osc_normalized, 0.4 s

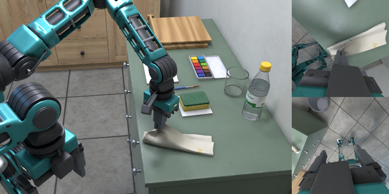R 405 63 1046, 0 0 -100, 0 -100 0, 94. L 367 456 886, 0 0 -100, 100 -2 0, 2. Camera 754 -111 1571, -47 60 -64, 78 62 1

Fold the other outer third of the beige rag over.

[0.000, 0.000, 0.000, 0.000, 0.000, 0.000, -1.00, -0.021, -0.100, -0.178, 0.001, 0.002, -0.057, 0.91]
